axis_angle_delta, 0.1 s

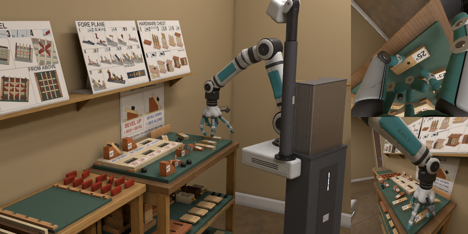R 524 46 877, 0 2 -100, -30 95 2, 51, tips 0 -31 147, 110 -35 131, 21 28 147, -21 28 147, 20 6 93. Base. Camera -1106 1687 1473, 74 -63 -22, -65 -76 0

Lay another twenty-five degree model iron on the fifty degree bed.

position: 0.0 -0.7 -0.4; rotation: -0.68 -0.20 0.71 1.5; gripper: 5.1; index: 0.2 -0.1 -0.2; middle: 0.0 0.1 0.0; ring: 0.1 0.0 0.0; little: 0.0 0.0 0.0
base: 0.0 0.0 0.0
